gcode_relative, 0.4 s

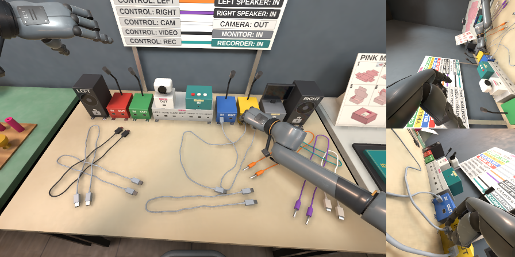R 638 -224 39, 62 2 -78, 53 72 45, 0, tips 7 35 122, 24 54 124, 6 45 63, -14 43 56. L 575 270 400, 73 -5 -68, -18 95 -26, 79, tips 17 13 122, 29 -105 124, 6 -61 110, -15 -69 116. Base. Head 0 50. Camera 128 0 600, 64 0 -77, 0 -100 0

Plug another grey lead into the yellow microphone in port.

T2 G91 G1 X0.0 Y0.0 Z0.0 A0.0 B0.0 C0.0 S71.1
T2 M100 (middle) 0.0 3.6 -13.6
T2 M100 (ring) 0.3 8.3 -25.7
